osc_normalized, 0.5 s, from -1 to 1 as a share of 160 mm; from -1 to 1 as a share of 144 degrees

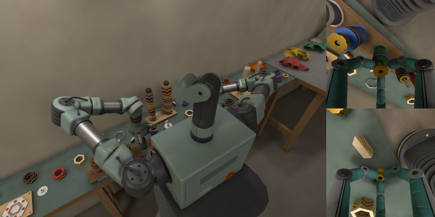R 368 -366 4, 0 0 -100, -50 86 0, 12, tips 0 -15 132, 12 7 132, -13 7 132. L 390 88 115, 0 0 -100, -94 35 1, 30, tips 0 24 131, 19 -10 132, -21 -11 132. Base. Camera -233 250 924, 64 -32 -69, -51 -86 -7

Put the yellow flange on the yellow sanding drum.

[0.000, 0.000, 0.000, 0.000, 0.000, 0.000, 1.00, 0.000, 0.000, 0.000, 0.000, 0.000, 0.000, 0.000, 0.000, 0.000, -0.002, 0.000, 0.000, 0.000, -0.002, 0.446, 0.49, 0.000, 0.001, 0.006, 0.016, -0.009, 0.000, -0.011, -0.010, 0.001, 0.000, 0.000, 0.000]
